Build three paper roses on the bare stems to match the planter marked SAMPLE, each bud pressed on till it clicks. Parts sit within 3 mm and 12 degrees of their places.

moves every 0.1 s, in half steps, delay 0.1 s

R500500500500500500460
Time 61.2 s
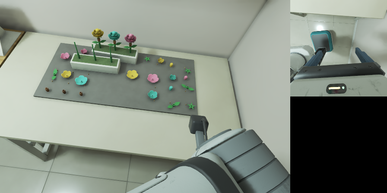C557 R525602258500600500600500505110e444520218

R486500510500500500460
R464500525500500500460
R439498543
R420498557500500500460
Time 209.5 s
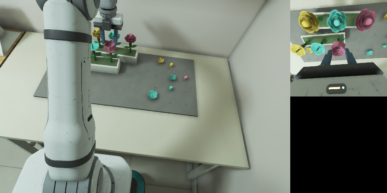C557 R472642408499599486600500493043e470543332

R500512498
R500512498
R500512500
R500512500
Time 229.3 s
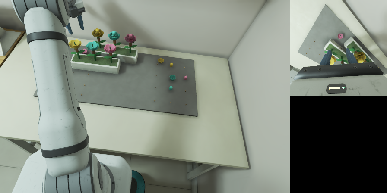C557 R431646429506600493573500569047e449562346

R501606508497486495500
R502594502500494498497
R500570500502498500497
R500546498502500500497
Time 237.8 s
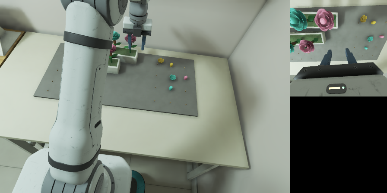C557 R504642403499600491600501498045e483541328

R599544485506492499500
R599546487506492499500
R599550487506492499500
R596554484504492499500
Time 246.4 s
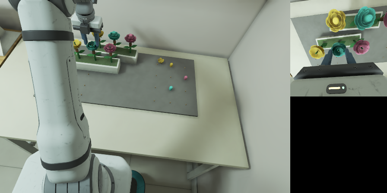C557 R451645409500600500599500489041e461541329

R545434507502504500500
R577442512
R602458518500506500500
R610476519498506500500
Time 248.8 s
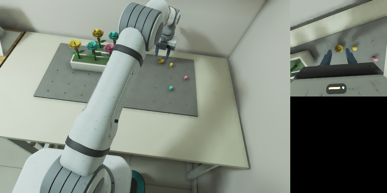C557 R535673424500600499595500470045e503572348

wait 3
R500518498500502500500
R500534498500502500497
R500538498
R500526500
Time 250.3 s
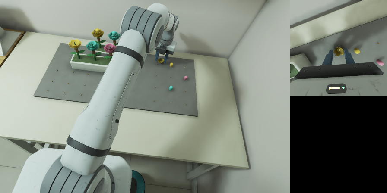C557 R535679424499600500595500469036e504575349

R500500498
R500498498500500500497
hold
hold
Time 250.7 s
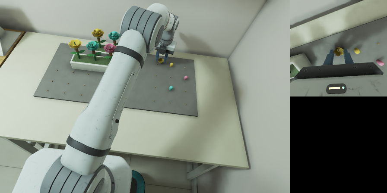C557 R535679424499600500595500469031e504575349

R500500500500500500497
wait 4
R498476500
R496450499
R488418498500498500500
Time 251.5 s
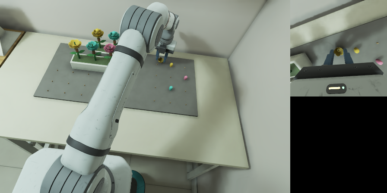C557 R535677424500600500595500469031e504574349

R476400496500496500500
R460392496500494500500
R443396491500494500500
R427406491500494500500
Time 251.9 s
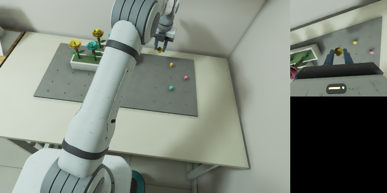C557 R529657423500600500596500472031e500564344

R417414489500494500500
R409422488498494500500
R403430487498494500500
R397440488500494500500
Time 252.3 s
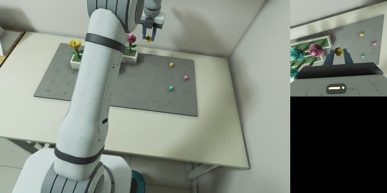C557 R513640421500600500597500476031e490551337

R393446487500494502500
R391452485500494502500
R389458485500494502500
R385466484500492500500
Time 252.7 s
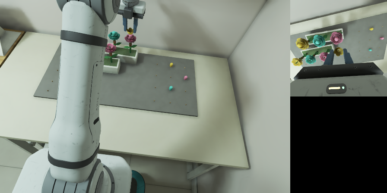C557 R491630419500600500598500480031e480543331

R383472486500492500500
R381478486500494500500
R381486486498494502500
R381492486500494502500
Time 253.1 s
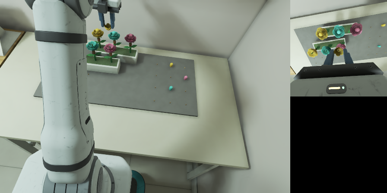C557 R467625416500600500599500484031e469539327

R383502486500494502500
R383516484500494500500
R389530485500494500500
R406550490
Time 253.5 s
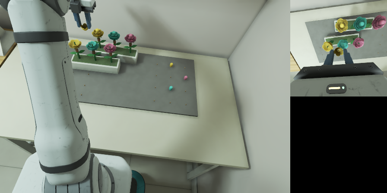C557 R444626413500600500599500489031e460538325

R431562491500496502500
R462558494
R484544498
R498522500
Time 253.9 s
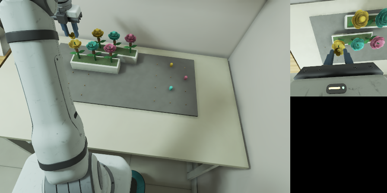C557 R431637411500600500600500491031e453541328

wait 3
R500500500
hold
hold
R500502500
R500506500
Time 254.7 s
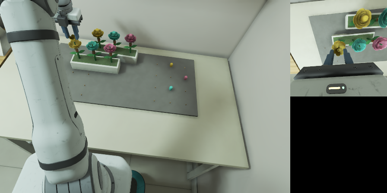C557 R431639411500600500600500491031e453542329

R500508500
R500510498
R500512498
R500512498
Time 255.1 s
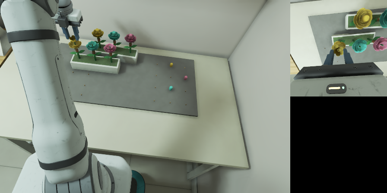C557 R431641411500600500600500491031e453543329

R500512500
R500510500
R500512500
R500510500
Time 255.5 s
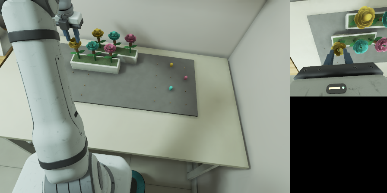C557 R431643411500600500600500491031e452543330

R500508500
R500504500500500500510
hold
hold
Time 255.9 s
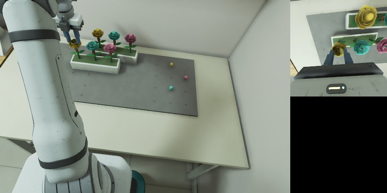C557 R431645411500600500600500491031e452544331

hold
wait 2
R510474500500500500497
R529452496
R564446494500500500497
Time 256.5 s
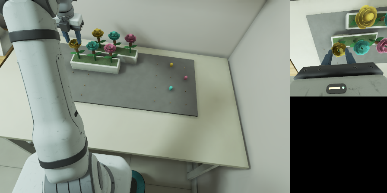C557 R432644411500600500600500491038e453543330

R597462489
R615478489500500500497
R621486488
R619492488500500498497
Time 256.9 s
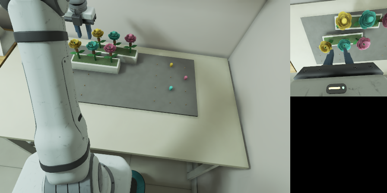C557 R449636409499600500600501491032e461538325

R621498488
R621504488
R622506486
R619508488
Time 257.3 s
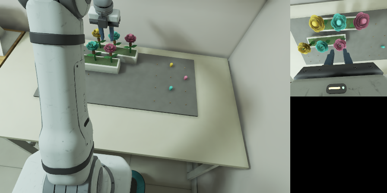C557 R473635407500600500600500491029e471536323

R619510488
R619514488
R619516488
R619520488500500500500
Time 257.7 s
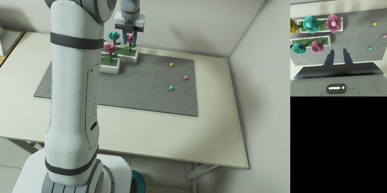C557 R497637405500600500600500491029e480537323

R619522488
R619526488
R617528490
R615532489
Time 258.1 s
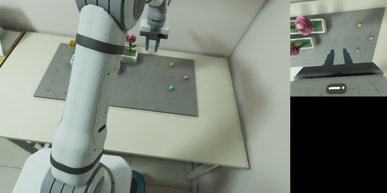C557 R521641402499600500600501491029e492540325

R615536487
R613542487
R609548489
R603558490
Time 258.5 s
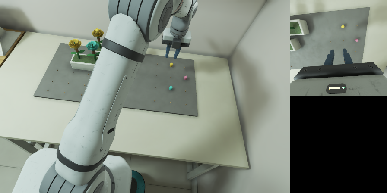C557 R544649400499600500600501491029e504548327

R597568491
R578576492
R556578494
R529566496
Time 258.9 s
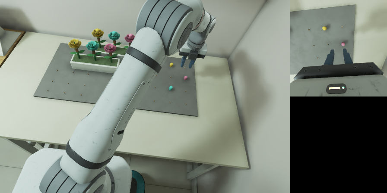C557 R563662398499600500600501491029e516559331

R510548500
R502524500
hold
hold
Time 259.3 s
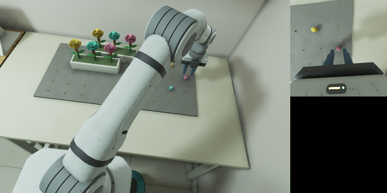C557 R567672398499600500600501491029e520565334

hold
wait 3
R498512498
R499524496
R499530494
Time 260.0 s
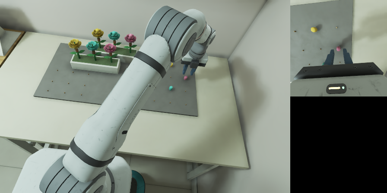C557 R567673398500600500600500491029e520565334

R499526496500500500497
R498518498
R500512500500500500497
R500506500
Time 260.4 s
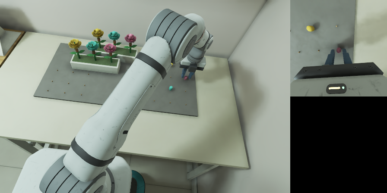C557 R567678397500600500600500491026e521567335

hold
hold
R500500500500500500497
hold
